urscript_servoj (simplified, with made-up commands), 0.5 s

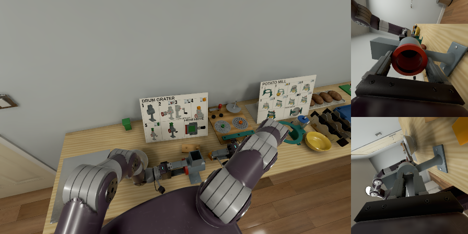R joints 68 88 7 70 -142 -91 -71, 279 -365 146, 28 94 -18, -22 -12 -97, 23. L joints -32 71 54 53 -67 -90 92, 284 -191 149, -16 -99 1, -1 -1 -100, 83. Torso joints 913. Base. Camera 13 -30 934, 58 -24 -78, -38 -92 0
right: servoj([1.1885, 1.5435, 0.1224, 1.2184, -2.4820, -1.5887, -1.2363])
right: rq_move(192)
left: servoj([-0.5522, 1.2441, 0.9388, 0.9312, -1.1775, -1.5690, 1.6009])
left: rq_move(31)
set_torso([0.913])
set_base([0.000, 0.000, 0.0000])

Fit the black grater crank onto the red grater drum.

right: servoj([1.2947, 1.5385, 0.1674, 1.2910, -2.4648, -1.5974, -1.1453])
right: rq_move(255)
left: servoj([-0.5626, 1.2365, 0.9359, 0.9353, -1.1693, -1.5511, 1.6072])
left: rq_move(58)
